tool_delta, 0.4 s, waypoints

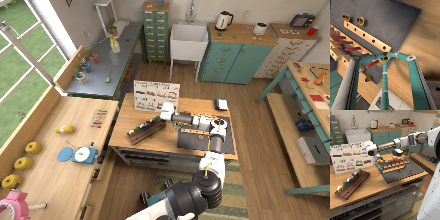R 145 1098 566, 43 90 -2, -89 42 18, 13, tips 0 -12 199, 13 6 201, -12 7 200. Base. Camera 1175, 0 83 56, 100 -1 0

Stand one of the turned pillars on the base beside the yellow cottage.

R551455517465510514487t500507498i481494493m519495493 B500500500
